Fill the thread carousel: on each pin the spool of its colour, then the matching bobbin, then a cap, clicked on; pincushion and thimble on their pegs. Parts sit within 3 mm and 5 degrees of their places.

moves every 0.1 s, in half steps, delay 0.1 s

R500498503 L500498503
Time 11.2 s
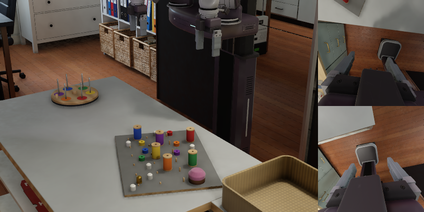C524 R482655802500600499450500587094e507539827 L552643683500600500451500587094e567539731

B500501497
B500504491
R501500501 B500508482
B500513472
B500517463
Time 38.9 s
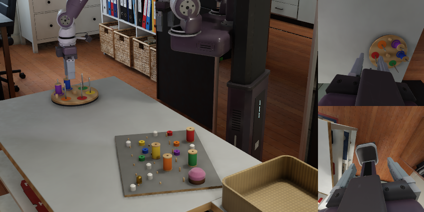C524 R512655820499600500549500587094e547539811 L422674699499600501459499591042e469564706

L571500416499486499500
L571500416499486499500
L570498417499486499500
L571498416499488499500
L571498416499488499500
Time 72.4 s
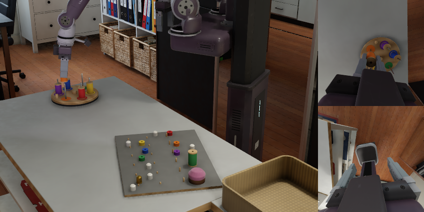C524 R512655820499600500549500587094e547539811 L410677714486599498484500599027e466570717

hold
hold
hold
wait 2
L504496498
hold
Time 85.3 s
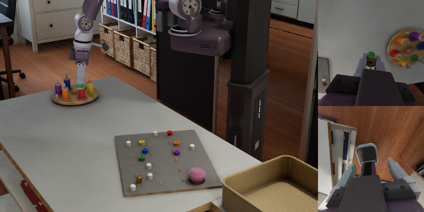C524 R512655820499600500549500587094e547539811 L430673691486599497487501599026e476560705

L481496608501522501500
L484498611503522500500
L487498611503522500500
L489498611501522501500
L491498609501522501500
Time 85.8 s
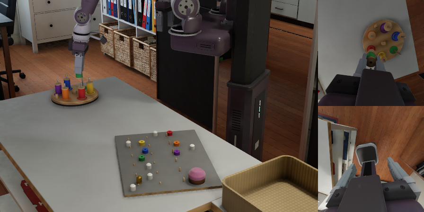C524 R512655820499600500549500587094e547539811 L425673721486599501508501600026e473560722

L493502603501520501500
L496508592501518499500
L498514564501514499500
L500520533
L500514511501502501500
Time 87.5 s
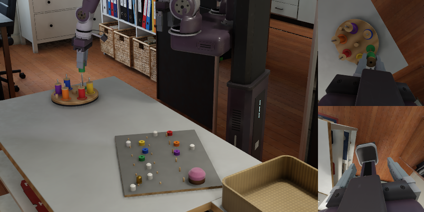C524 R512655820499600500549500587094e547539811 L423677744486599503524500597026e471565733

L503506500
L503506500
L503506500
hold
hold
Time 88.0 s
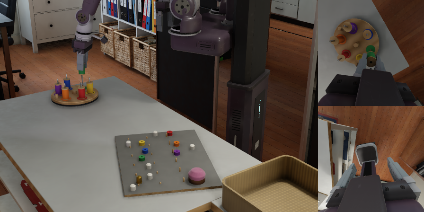C524 R512655820499600500549500587094e547539811 L423679744486599503524500597026e470566734

hold
L503516500
L503534500
L503550500
L503558500
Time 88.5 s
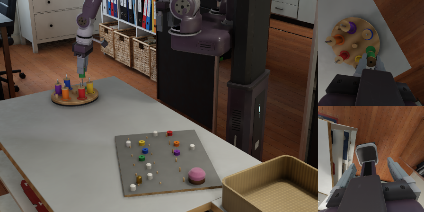C524 R512655820499600500549500587094e547539811 L423686744486599503524500597026e468572734

L503550500
Re500500500 L503536500e480526503
L504520498
L503508500501500501511
hold
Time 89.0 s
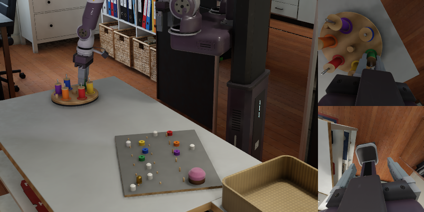C524 R512655820499600500549500587094e547539811 L423695744486599504524500597028e464578735

hold
hold
hold
hold
L501478499
L503454497
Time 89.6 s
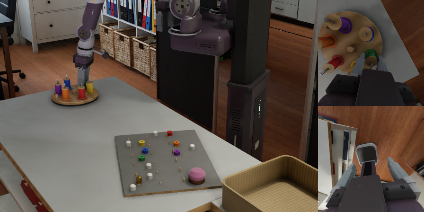C524 R512655820499600500549500587094e547539811 L423694744486599504524500597037e464577735

L505430491499498499500
L509420478499496499497
L520442447500490497500
L531474414500484494500
L539494400498482493500
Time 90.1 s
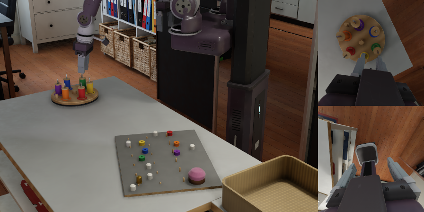C524 R513655820499600500549500587094e547539811 L427679733488599503516499599034e470564727

L542498400498480493500
L545498402498480493500
L551500402498478493500
L555500403498478493500
L557498408498478493500
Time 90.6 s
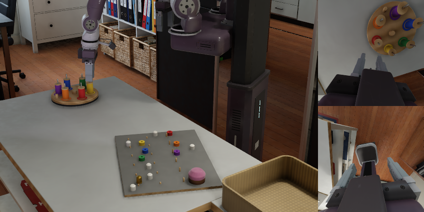C524 R512655820499600500549500587094e547539811 L439679706493600501497499600034e474560710

L559500410498476493500
L562500410500474494500
L568498413500474494500
L570498417498472496500
L572500420498472496500
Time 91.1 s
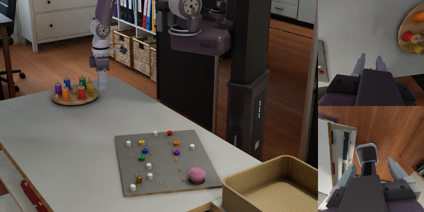C524 R512655820499600500549500587094e547539811 L456679682498600501473499596034e482558694

L575500423498472496500
L580498424499470499500
L580498427499470499500
L584498431499470499500
L584500434499470499500
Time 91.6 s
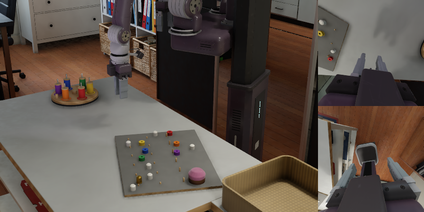C524 R512655820499600500549500587094e547539811 L477679662499600501448499585034e494557679

L587500436499470499500
L589498438499468499500
L592498441499468499500
L592500443499470499500
L593500448500470497500
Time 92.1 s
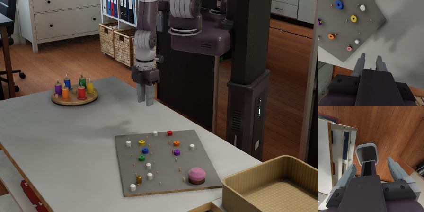C524 R513655820499600500549500587094e547539811 L500679645498600500425499567034e511557668

L590504450500470497500
L572520461499476499500
L553538473499484499500
L529558486
L508568497498498496500
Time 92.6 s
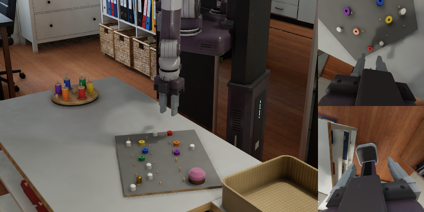C524 R513655820499600500549500587094e547539811 L517687636499600501414498552034e522565659

L501556501
L501536501
L503518503
hold
hold
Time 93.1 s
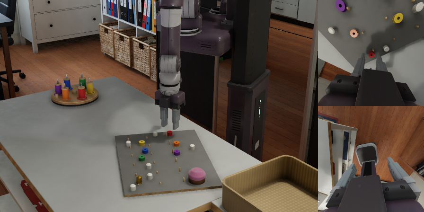C524 R513655820499600500549500587094e547539811 L518697635500600500414500552034e521573655

hold
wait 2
L500498503
L499498504
hold
hold
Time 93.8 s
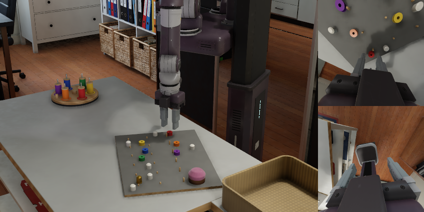C524 R513655820499600500549500587094e547539811 L517697636500600500414500552034e521573655

hold
L499516501
L499532501499500501500
L499532501
L500522500
L500510503
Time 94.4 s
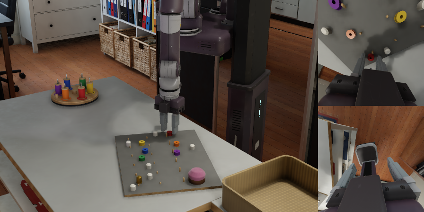C524 R513655820499600500549500587094e547539811 L517703636500600500414500552034e520579653

L501502501
hold
L501498501500500500466
hold
hold
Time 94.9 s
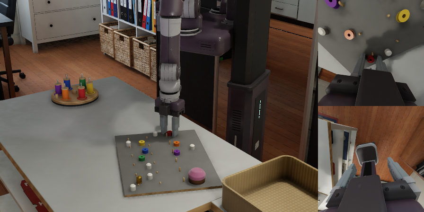C524 R513655820499600500549500587094e547539811 L517704636500600500414500552018e520579653

hold
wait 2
L496478504
L489456512500502500500
L466446534500508500500
L442448556500512500500
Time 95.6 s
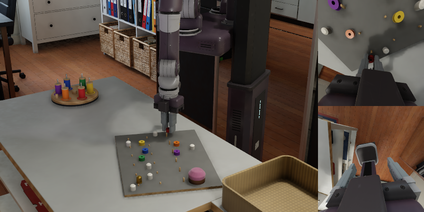C524 R513655820499600500549500587094e547539811 L515698637500600499415500553018e517572657

L427460569501516501500
L420472573501516501500
L419480572503516500500
L419484572501518501500
L419484572501518501500
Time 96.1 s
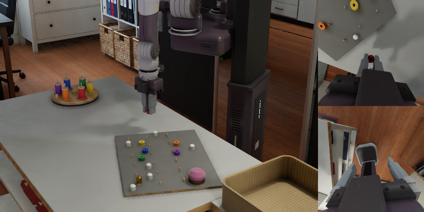C524 R512655820499600500549500587094e547539811 L494689656500600499424500565018e500564670

L419484575501518501500
L418484576501518501500
L417484573500518500500
L417484571500518500500
L419486575501518501500
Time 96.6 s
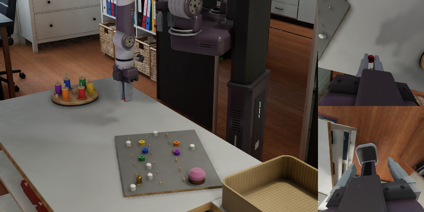C524 R512655820499600500549500587094e547539811 L472685675500600499436501577018e484560688

L420486576503516503500
L418486576501516501500
L418486576501518501500
L419486575501518501500
L417486573503518500500
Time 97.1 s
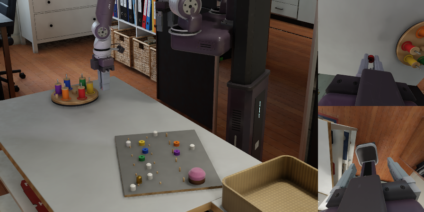C524 R512655820499600500549500587094e547539811 L449682696500600499449501586018e475561705

L420488573503518500500
L424494569501516501500
L431500562501514501500
L452506545501510501500
L475512526501506501500
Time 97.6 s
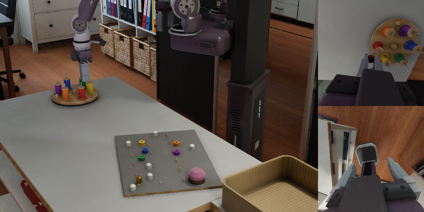C524 R512655820499600500549500587094e547539811 L429680714501600500462501593018e467567717

L490510510
hold
hold
hold
hold
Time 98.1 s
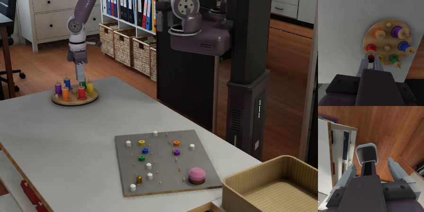C524 R512655820499600500549500587094e547539811 L426682716500600500464500593018e466568717

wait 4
L504500501
L504504501499502501500
L503506500
L503506500
L503506500
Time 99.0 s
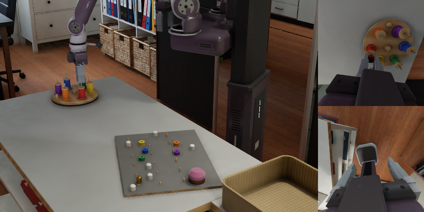C524 R512655820499600500549500587094e547539811 L426684716500600500465500594018e466569717

L503504500
L503504500
hold
hold
hold
L503504500
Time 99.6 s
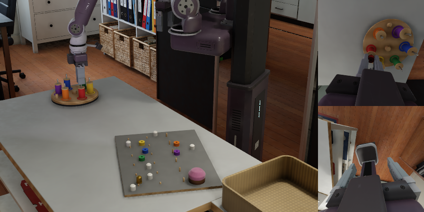C524 R512655820499600500549500587094e547539811 L426685716499600500465500594018e465570717

L503512500
L503516500
L503514500
L503508500
L503502500500500500511
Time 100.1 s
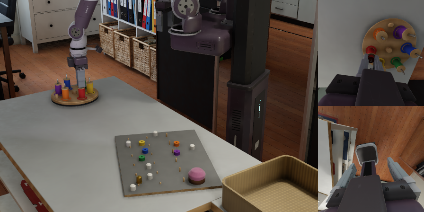C524 R512655820499600500549500587094e547539811 L426689716500600500465500594018e464573717

L503500500
hold
hold
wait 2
L503478500
L507458496
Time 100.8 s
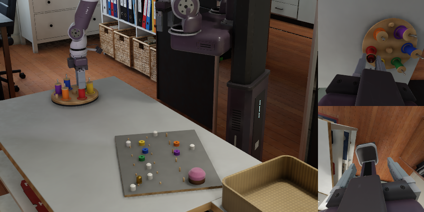C524 R512655820499600500549500587094e547539811 L426688716500600500465500594029e464572717

L520454470500496500500
L535460439500492500500
L544476421500490500500
L550490412500488500505
L552498409500488500500
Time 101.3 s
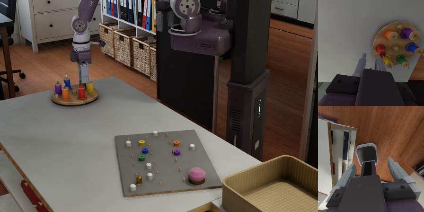C524 R513655820499600500549500587094e547539811 L434679702499600500459499591029e471563707

L552502409500488500500
L552504409499488499500
L551504411499488499500
L552504409499488499500
L552504409497488500500
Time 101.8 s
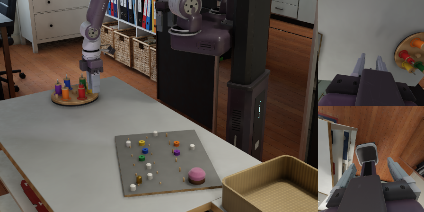C524 R512655820499600500549500587094e547539811 L447680677499600501449499586034e479563690

L554504408497488500500
L554504408499488499500
L552504409499488499500
L551504411499488499500
L551504408500488500500
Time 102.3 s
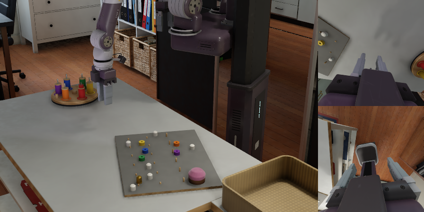C524 R512655820499600500549500587094e547539811 L461682652499600501439499580034e488565674

L552504409500488500500
L552504409497488500500
L552504406497488500500
L552504409499488499500
L551504411499488499500
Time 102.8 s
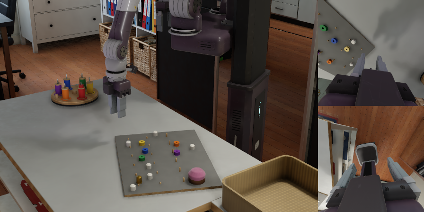C524 R513655820499600500549500587094e547539811 L475683627499600501431498572034e498572660

L549504409499490499500
L551508408499488499500
L549514409497488500500
L548522414497490500500
L543536425499490499500
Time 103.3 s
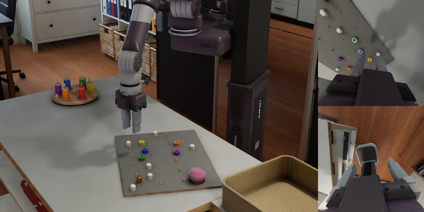C524 R513655820499600500549500587094e547539811 L488686602499600501423499564034e508585649

L535546439499492499500
L520542464497496500500
L508532486
L501516499
hold
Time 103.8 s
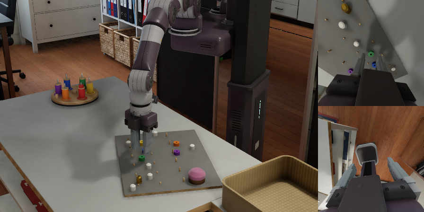C524 R513655820499600500549500587094e547539811 L495696590499600501420499561034e511599644

hold
hold
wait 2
L500498503
L499498504
hold
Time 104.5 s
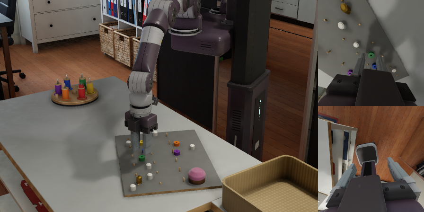C524 R513655820499600500549500587094e547539811 L494696590499600500420499561034e511599644

hold
hold
L501516501
L501532501
L500532503
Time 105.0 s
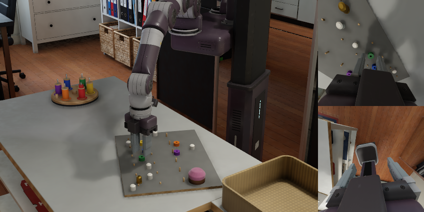C524 R513655820499600500549500587094e547539811 L494700591499600500420499561034e510602644

L500522503499500499500
L500510503
hold
hold
L501498501500500500466
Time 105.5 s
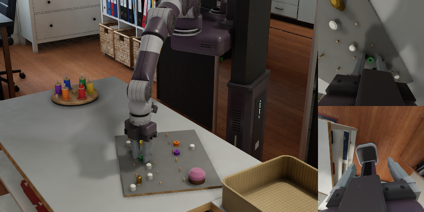C524 R513655820499600500549500587094e547539811 L494703591500600500420500561034e510605644

hold
hold
hold
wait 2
L499478507
L493456516500502500500
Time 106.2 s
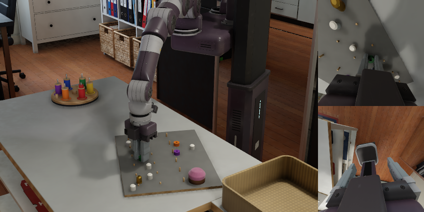C524 R513655820499600500549500587094e547539811 L494702591500600500420500561019e510603644

L480448544500506500500
L467450576501510501500
L459460593501514501500
L456474599503514500500
L455482600503514500500
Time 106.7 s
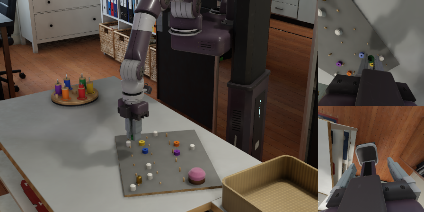C524 R513655820499600500549500587094e547539811 L485691610500600499427500568019e504582652

L454486602501516501500
L454488599501516501500
L455490600501516501500
L455490600500516500500
L454488602500516500500
